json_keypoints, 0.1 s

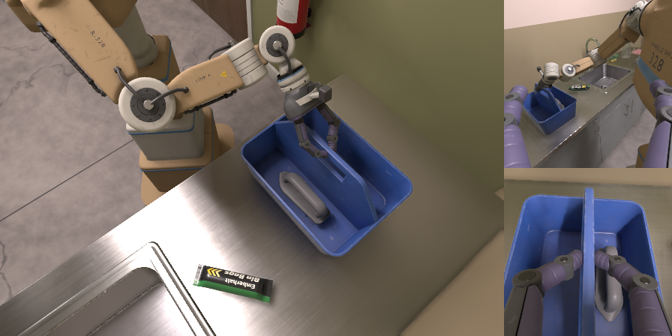R 514 -476 214, 43 -61 -66, -82 -57 0, 5, tips 0 -11 145, 0 11 146. L 307 103 521, -17 -98 -7, -98 17 -6, 126, tips 0 75 146, 0 -74 147. Camera 358 -795 793, -1 44 -90, 100 -5 -3
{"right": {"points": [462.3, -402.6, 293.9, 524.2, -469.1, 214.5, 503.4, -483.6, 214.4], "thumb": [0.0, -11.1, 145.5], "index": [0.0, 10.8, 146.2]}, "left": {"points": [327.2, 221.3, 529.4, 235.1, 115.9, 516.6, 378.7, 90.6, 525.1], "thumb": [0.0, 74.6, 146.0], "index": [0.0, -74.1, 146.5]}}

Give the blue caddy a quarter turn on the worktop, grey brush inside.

{"right": {"points": [461.5, -401.0, 309.7, 521.4, -469.2, 230.6, 504.9, -480.6, 230.5], "thumb": [0.0, 15.3, 130.1], "index": [0.0, -25.3, 122.4]}, "left": {"points": [326.8, 221.5, 529.3, 234.8, 116.2, 516.5, 378.4, 90.9, 525.3]}}
